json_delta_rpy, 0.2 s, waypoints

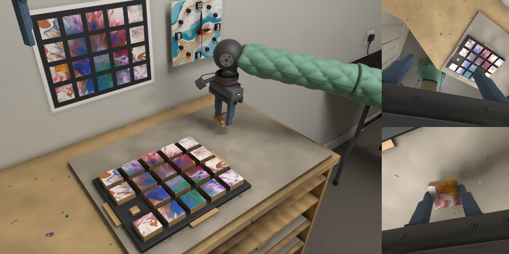R 739 -610 72, 0 0 -100, 93 -37 0, 47. L 872 -68 431, 0 0 -100, 0 -100 0, 110. Camera 334 146 611, 48 -68 -56, -81 -58 1

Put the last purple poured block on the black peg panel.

{"right": {"position": {"x": -1.1, "y": 54.3, "z": 9.1}, "rotation": {"roll": 0.0, "pitch": 0.1, "yaw": -10.5}, "grip": 0.37}, "left": {"position": {"x": 0.2, "y": 0.5, "z": -0.1}, "rotation": {"roll": 0.0, "pitch": 0.1, "yaw": 0.0}}}
